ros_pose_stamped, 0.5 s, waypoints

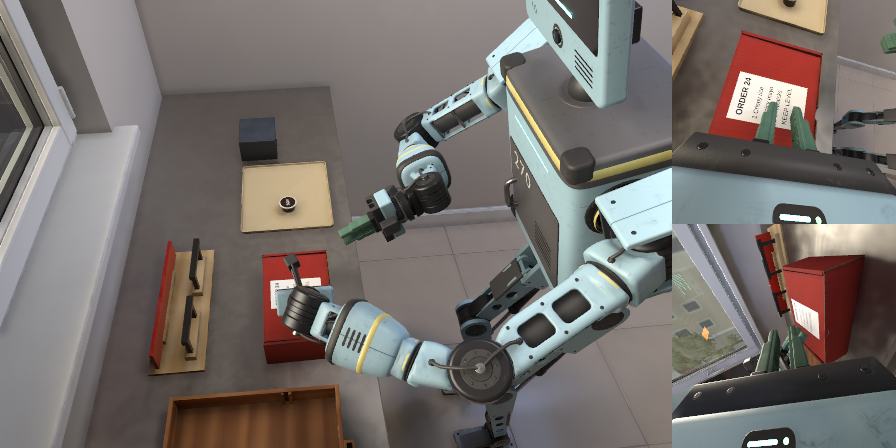R 477 -29 978, 91 17 -37, -38 1 -92, 13. L 579 67 912, -1 -70 -72, -100 1 1, 20. Base. Camera 585 735 1841, -8 -68 -73, -99 11 0
right_pose: {position: {x: 0.4771, y: -0.0286, z: 0.9785}, orientation: {x: -0.615, y: 0.556, z: -0.339, w: 0.445}}
right_gripper: {position: 0.0132}
left_pose: {position: {x: 0.5786, y: 0.0671, z: 0.9122}, orientation: {x: 0.655, y: -0.655, z: 0.261, w: 0.272}}
left_gripper: {position: 0.0202}
base: {forward: 0.0000, left: 0.0000, turn_left: 0.000}

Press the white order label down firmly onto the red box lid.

right_pose: {position: {x: 0.4766, y: -0.0288, z: 0.9785}, orientation: {x: -0.615, y: 0.556, z: -0.339, w: 0.445}}
right_gripper: {position: 0.0572}
left_pose: {position: {x: 0.5814, y: 0.1000, z: 0.9379}, orientation: {x: 0.691, y: -0.611, z: 0.286, w: 0.260}}
left_gripper: {position: 0.0611}
base: {forward: 0.0001, left: -0.0001, turn_left: 0.000}
